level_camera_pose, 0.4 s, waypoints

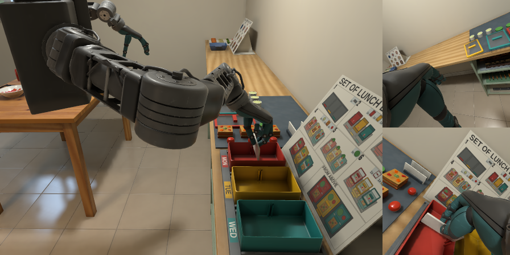R 186 406 716, 3 100 -2, 100 -3 -5, 0, tips 15 39 124, 24 53 125, 6 54 125, -10 42 56. L -275 258 1331, 0 100 0, -87 0 -49, 96, tips 15 12 123, 21 -106 124, 4 -106 125, -13 -107 122. Base. Camera 495, -1 44 90, 100 3 0
R547601429503600498600497495000t500500500i500500500m500500500r500500500 L431565583500600500413500451096t500500500i500500500m500500500r500500500 B500500500

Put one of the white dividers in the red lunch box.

R547610429503600498600497495000t501512496i498494498m500494497 L431564583
